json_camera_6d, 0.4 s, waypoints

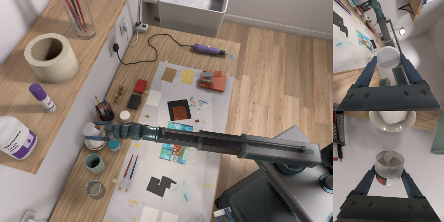R -369 95 1196, -96 0 28, -14 86 -49, 66. L 221 402 963, -26 -85 46, 26 -52 -81, 65. Camera 1252, 1 -48 -88
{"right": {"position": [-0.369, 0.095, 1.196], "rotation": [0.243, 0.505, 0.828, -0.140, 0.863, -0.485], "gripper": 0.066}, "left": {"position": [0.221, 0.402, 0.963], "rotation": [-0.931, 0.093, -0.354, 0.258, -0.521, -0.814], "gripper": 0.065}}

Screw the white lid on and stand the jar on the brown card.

{"right": {"position": [-0.374, 0.095, 1.198], "rotation": [0.252, 0.504, 0.826, -0.143, 0.863, -0.484], "gripper": 0.056}, "left": {"position": [0.221, 0.401, 0.963], "rotation": [-0.930, 0.093, -0.354, 0.258, -0.521, -0.814], "gripper": 0.056}}
